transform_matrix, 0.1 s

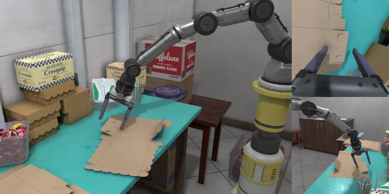R 624 -137 34, 32 -16 -93, 84 -41 36, 80. Camera 732 790 510, -24 -90 -37, -97 26 1
matrix: 0.444 0.836 0.323 0.624 0.896 -0.413 -0.162 -0.137 -0.002 0.361 -0.932 0.034; gripper: 0.080

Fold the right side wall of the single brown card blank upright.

matrix: 0.444 0.876 0.189 0.623 0.896 -0.434 -0.092 -0.136 0.001 0.210 -0.978 0.027
